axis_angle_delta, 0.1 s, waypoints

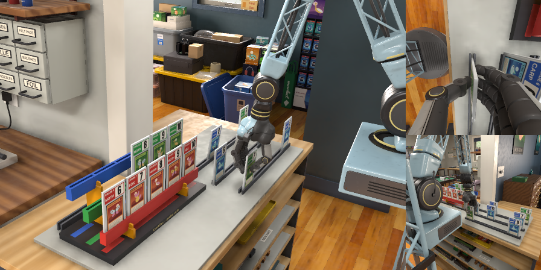R 476 46 97, 8 0 -100, 99 -7 8, 0, tips 0 -14 175, 30 9 177, 0 9 177, -30 10 178. Base. Camera 92 1245 743, 39 -83 -40, -89 -45 5

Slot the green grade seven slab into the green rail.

position: 0.0 0.0 0.6; rotation: -0.95 0.19 -0.26 0.2; thumb: 0.0 2.8 -1.6; index: 0.0 -1.5 -0.7; middle: 0.0 -1.5 -0.7; ring: 0.0 -1.5 -0.7
base: 0.1 0.0 0.0
